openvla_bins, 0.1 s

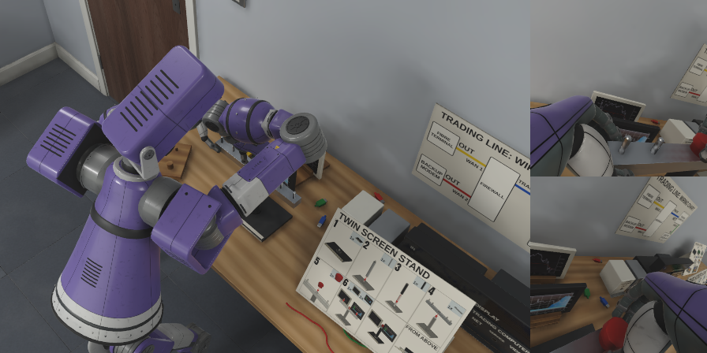R -25 -35 1725, -3 64 77, 99 12 -6, 41, tips 15 19 124, 23 75 125, 6 75 125, -10 43 58. L -130 -97 1815, 57 82 9, -69 54 -48, 29, tips 15 -25 124, 21 -68 125, 4 -69 125, -12 -63 121. Base. Camera 2320, 3 -64 -77

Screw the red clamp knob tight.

128 128 128 128 127 127 111 128 128 128 128 128 128 128 128 128 128 128 129 128 128 128 128 128 128 35 128 127 128 128 129 128 128 128 128 128 128 128 128 128 128
